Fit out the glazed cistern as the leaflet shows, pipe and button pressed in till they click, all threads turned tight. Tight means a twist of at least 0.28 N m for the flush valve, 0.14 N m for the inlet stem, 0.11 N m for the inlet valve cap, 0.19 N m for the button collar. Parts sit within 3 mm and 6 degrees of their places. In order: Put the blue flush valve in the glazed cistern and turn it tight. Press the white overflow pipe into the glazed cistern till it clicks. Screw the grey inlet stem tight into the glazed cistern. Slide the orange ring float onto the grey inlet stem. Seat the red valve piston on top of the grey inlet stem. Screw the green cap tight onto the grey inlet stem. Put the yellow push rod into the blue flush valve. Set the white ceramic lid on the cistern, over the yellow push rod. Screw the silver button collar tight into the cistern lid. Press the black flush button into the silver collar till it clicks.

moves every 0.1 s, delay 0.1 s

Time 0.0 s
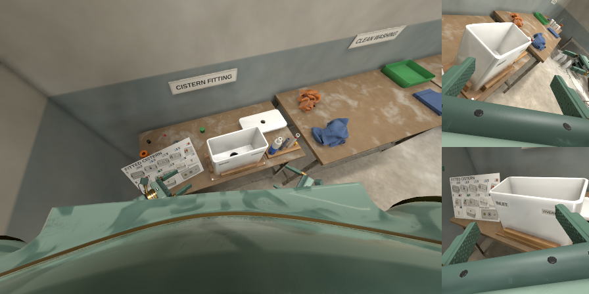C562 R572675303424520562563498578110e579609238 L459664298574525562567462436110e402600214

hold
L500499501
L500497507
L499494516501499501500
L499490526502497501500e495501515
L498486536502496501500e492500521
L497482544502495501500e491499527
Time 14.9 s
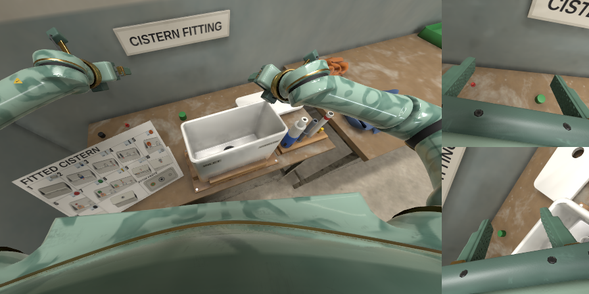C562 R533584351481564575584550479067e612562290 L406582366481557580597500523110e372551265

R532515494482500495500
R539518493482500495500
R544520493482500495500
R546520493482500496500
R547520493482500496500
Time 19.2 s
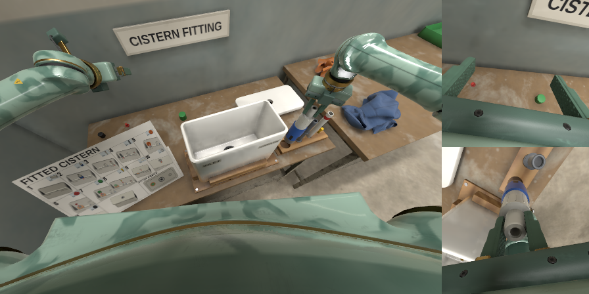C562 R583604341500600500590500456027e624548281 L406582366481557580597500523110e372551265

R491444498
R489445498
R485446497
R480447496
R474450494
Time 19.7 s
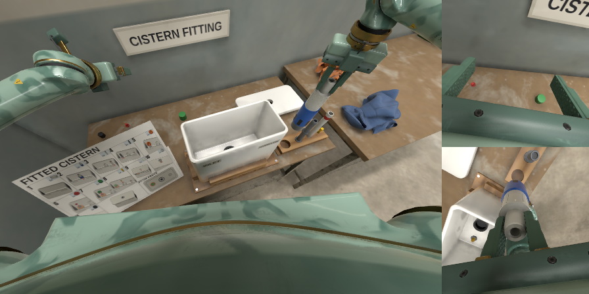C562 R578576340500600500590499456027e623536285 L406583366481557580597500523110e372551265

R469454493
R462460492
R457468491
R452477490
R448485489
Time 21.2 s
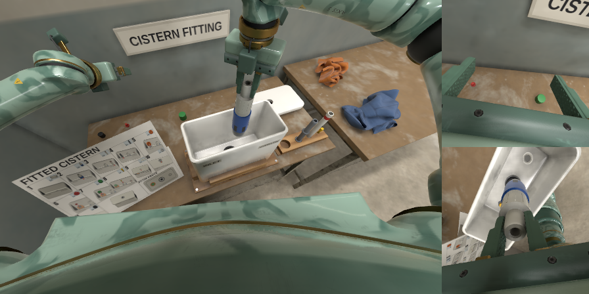C562 R516573328501600500590500456027e586528312 L406583366481557580597500523110e372551265

R492554498
R495551498
R497545499
R500537500
R501527500
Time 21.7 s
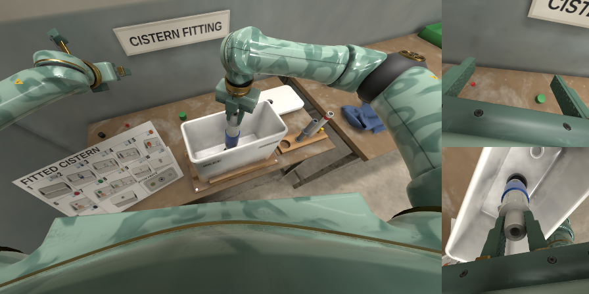C562 R511600327500600500590500456027e582549312 L406583366481557580597500523110e372551265

R501517499
R501508499
hold
hold
hold
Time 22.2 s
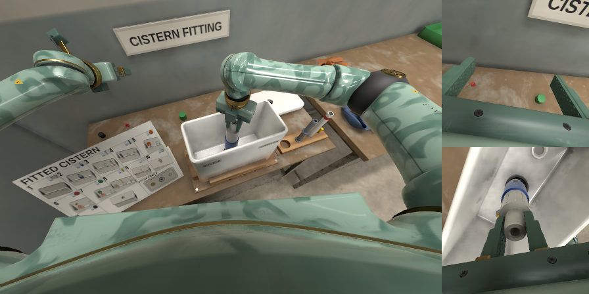C562 R511609327500600500590500456027e582555311 L406583366481557580597500523110e372551265

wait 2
R500501498
R501503497
R501503496
R501503497
R501504498
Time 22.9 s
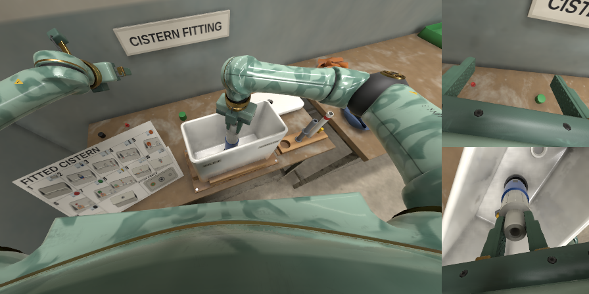C562 R512611326500600500590500456027e583556310 L406583366481557580597500523110e372551265

R501505499
R500505499
R500505500
R500505500
R500505499
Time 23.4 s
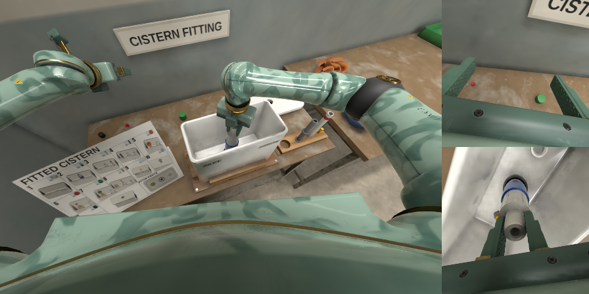C562 R512614325500600500590500456027e583558310 L406583366481557580597500523110e372551265

R500504499
R500504499e499507498
R500504500
R500504500
R500504499
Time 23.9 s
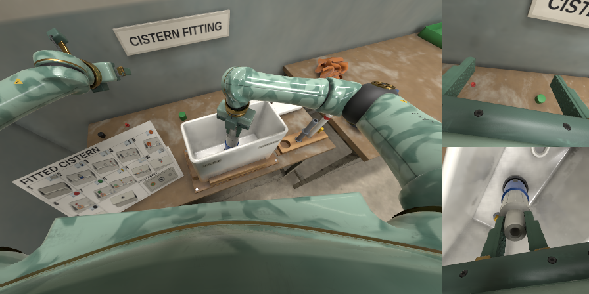C562 R512617325500600500590500456027e582561309 L406583366481557580597500523110e372551265

R500504499
R500504498
R500499499
hold
hold
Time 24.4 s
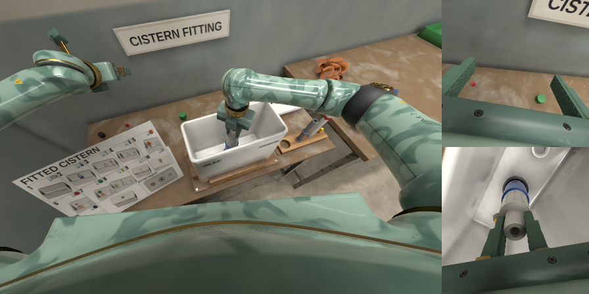C562 R512617326500600500590500456026e582561308 L406583366481557580597500523110e372551265

hold
hold
hold
R500500498500506500500
R500501498500514500500
R500501498500531501500
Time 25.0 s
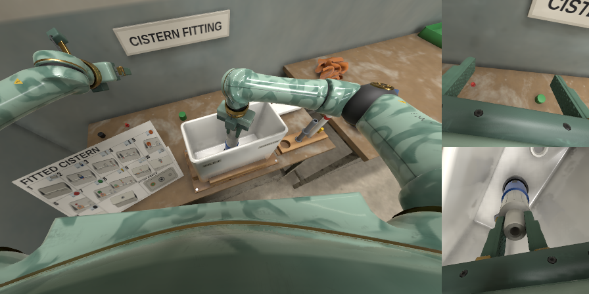C562 R512617325500600500587500451026e582561308 L406583366481557580597500523110e372551265

R500501499500546501500
R500501499500554501500
R500501499501555501500
R501501498501556501500e502496501
R501500498501556502500
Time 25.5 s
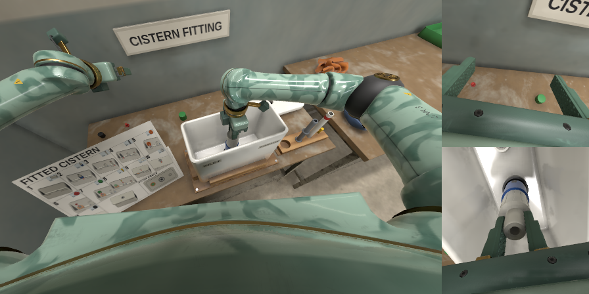C562 R512618326501600499518499402026e582557310 L406583366481557580597500523110e372551265

R501500498501556502500
R501500497502554501500
R501499497502547501500
R501499496502537501500
R500499497501523500500
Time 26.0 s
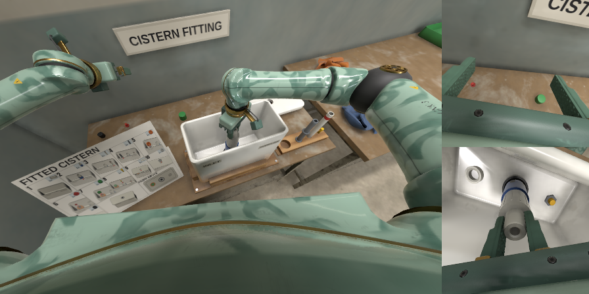C562 R512618326500600499433499426027e582553311 L406583366481557580597500523110e372551265

hold
hold
R499499498501502500500
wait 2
R499499498501502500518
R499498498
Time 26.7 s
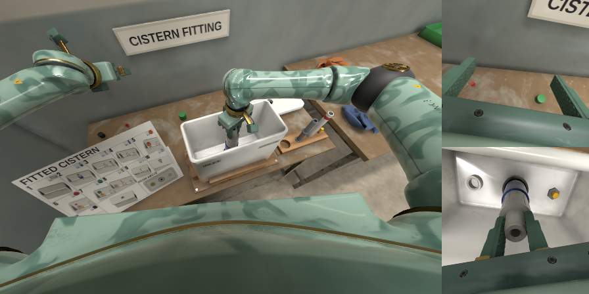C562 R512618326500600500424500435027e583552311 L406582366481557580597500523110e372551265

hold
hold
hold
hold
hold
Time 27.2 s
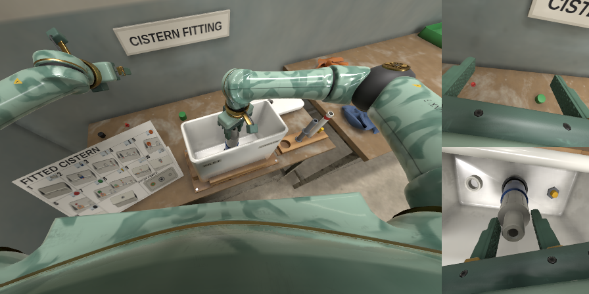C562 R512618325500600500423500436045e583552311 L406582366481557580597500523110e372551265

R500494499
R500487499
R500477500
R501469500
R505464500
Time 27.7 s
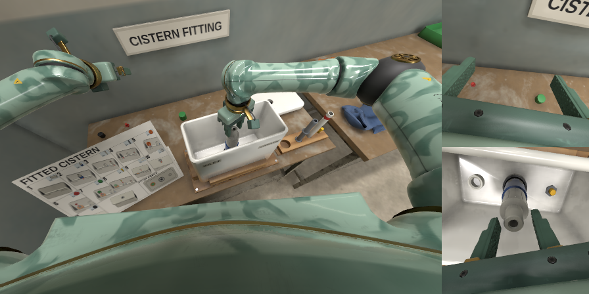C562 R512610325500600501423500436045e583548312 L406582366481557580597500523110e372551265

R510464501
R519469504
R529477507e525489491
R540485510
R549493513
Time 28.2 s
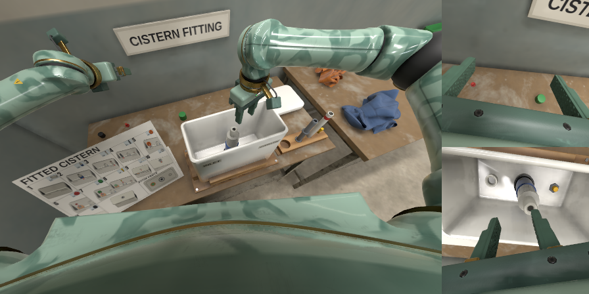C562 R522595328500600501423500436045e591538311 L406583366481557580597500523110e372551265

R552500513
R553505513
R552508513
R552509513
R552510513
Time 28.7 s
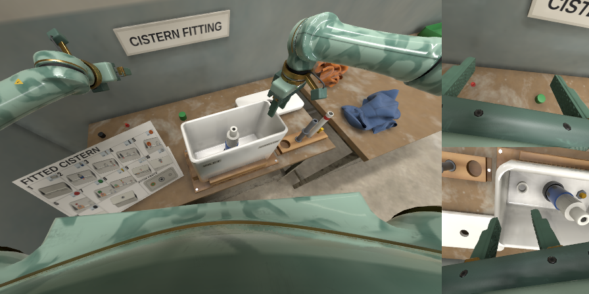C562 R550597335499600500423500436045e611539298 L406583366481557580597500523110e372551265

R552510514500500499500
R551510514
R552510513
R552509513
R552509513
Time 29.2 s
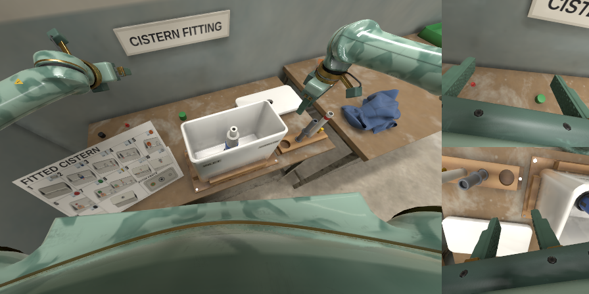C562 R578602342500600500423500436045e622541286 L406583366481557580597500523110e372551265

R552510513
R551511513
R550512512
R547513512
R540514510
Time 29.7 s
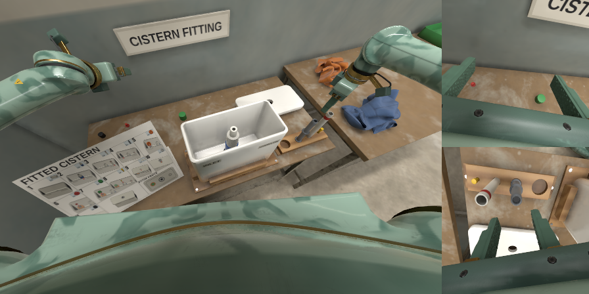C562 R605608349500600500423500436045e626543280 L406583366481557580597500523110e372551265

R530513508
R520512506
R510510503
R504506501
hold
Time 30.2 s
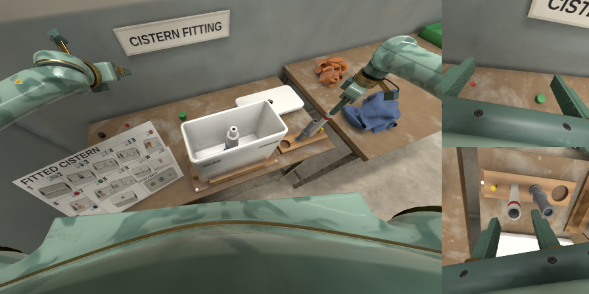C562 R618615352500600500423500436045e625546281 L406583366481557580597500523110e372551265

hold
hold
hold
R499503501
R499509503
R499517503
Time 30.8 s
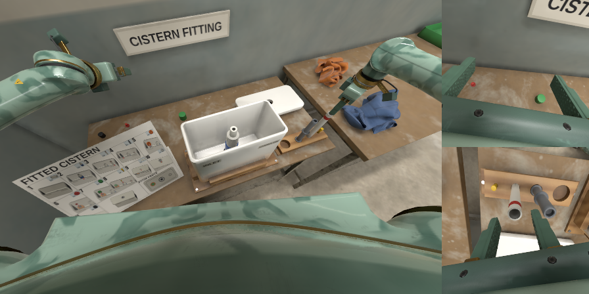C562 R617616353500600501423500436045e624547282 L406583366481557580597500523110e372551265

R499522502
R499525501
R500524500
R500519499500500500500
R500512499
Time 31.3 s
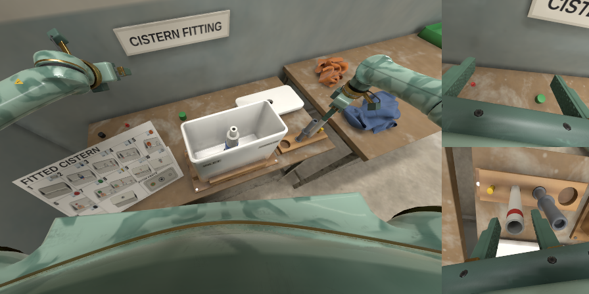C562 R617628354500600500423500436045e621552284 L406583366481557580597500523110e372551265

R500506500
hold
hold
R500499499500500500460
R500499499500500500460
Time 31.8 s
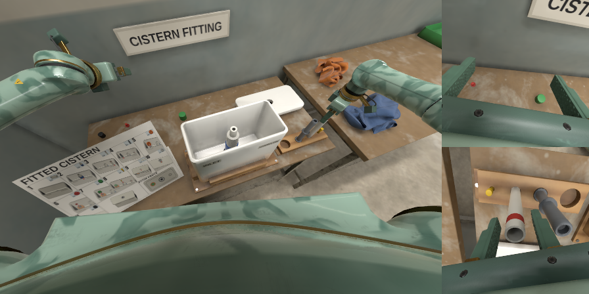C562 R617631354500600500423500436040e620553285 L406583366481557580597500523110e372551265

R500499500500500500475
hold
hold
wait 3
R500494499
R500487499
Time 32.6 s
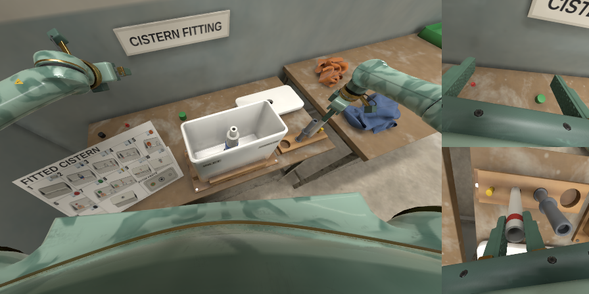C562 R617631354500600500423500436022e620553285 L406583366481557580597500523110e372551265

R500477499
R500469499
R500459499
R499452499
R498447499
